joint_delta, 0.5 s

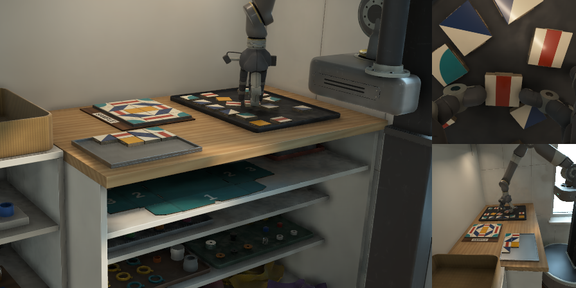R joints -3 45 -14 104 8 39 5, 590 -78 34, -1 0 -100, 79 -61 -1, 41, tips 0 -35 158, 30 99 175, 0 30 160, -30 98 175. Torso joints 766. Base. Camera -820 1243 498, 73 -61 -30, -63 -78 4

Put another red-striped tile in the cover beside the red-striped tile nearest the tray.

R430449475548510508589485t500508497i500500500m500488495r500497502 B500500500
